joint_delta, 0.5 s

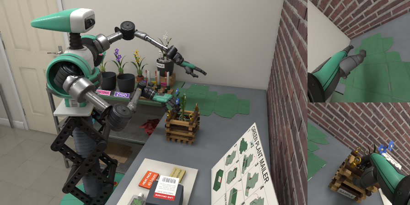R joints 57 28 -82 110 -8 -100 92, 509 -61 975, 45 -16 -88, 83 -30 47, 39, tips 15 20 124, 21 74 125, 4 74 125, -12 74 122, -28 75 109. L joints 116 41 -132 85 69 -41 66, 643 255 1030, 9 2 -100, -99 -13 -10, 53, tips 60 -80 85, 27 -143 97, 4 -154 102, -9 -35 65, -16 -31 75. Torso joints 332. Base. Camera 408 -1286 1650, -1 89 -45, 100 -1 -4

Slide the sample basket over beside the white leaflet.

R500500500500500500500484t500507500i500490500m500490500r500490500l500490500 L500500500500500500500501t499500500i500500501m500500500r500502502l502499496 B500500500
